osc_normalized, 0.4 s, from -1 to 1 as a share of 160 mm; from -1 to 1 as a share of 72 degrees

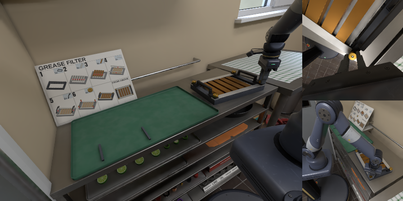R 462 -216 55, 0 0 -100, 89 -45 0, 24. Base. Camera -127 449 417, 85 -9 -52, -17 -98 -10

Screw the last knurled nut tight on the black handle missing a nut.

[0.000, 0.000, 0.000, -0.001, 0.001, -0.671, 0.78, 0.000, 0.000, 0.000]
